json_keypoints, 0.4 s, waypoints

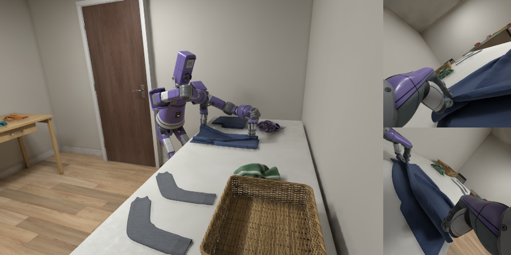R 363 80 860, 13 -17 -98, 83 -52 20, 0, tips 14 45 122, 21 48 125, 5 50 127, -12 47 122. L 729 226 831, 33 -40 -86, -58 63 -52, 0, tips 16 -37 124, 22 -50 126, 3 -47 125, -12 -47 122. Base. Camera 1892 -884 1393, -84 46 -30, 49 87 -5
{"right": {"points": [347.3, 100.6, 977.5, 354.9, 85.5, 858.3, 371.6, 75.2, 862.3], "thumb": [14.1, 44.9, 122.4], "index": [21.5, 48.4, 125.1], "middle": [4.9, 50.0, 126.8], "ring": [-12.3, 46.7, 121.9]}, "left": {"points": [688.9, 273.8, 933.8, 722.8, 232.3, 825.9, 734.3, 219.7, 836.3], "thumb": [15.8, -37.0, 123.6], "index": [21.7, -49.8, 125.5], "middle": [2.6, -46.7, 125.0], "ring": [-12.4, -47.2, 121.9]}, "base": [0.0, 0.0, 0.000]}

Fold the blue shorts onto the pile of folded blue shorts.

{"right": {"points": [340.3, 107.6, 931.3, 347.8, 92.8, 812.0, 364.5, 82.5, 816.0], "thumb": [20.4, 77.3, 103.0], "index": [18.1, 24.7, 112.1], "middle": [4.9, 35.4, 118.1], "ring": [-12.4, 47.7, 121.9]}, "left": {"points": [686.5, 278.2, 911.8, 720.1, 236.7, 803.9, 731.6, 224.1, 814.2], "thumb": [20.4, -74.4, 103.2], "index": [17.7, -24.3, 111.4], "middle": [5.0, -35.9, 118.2], "ring": [-12.4, -48.2, 122.0]}, "base": [0.0, -0.1, 0.000]}
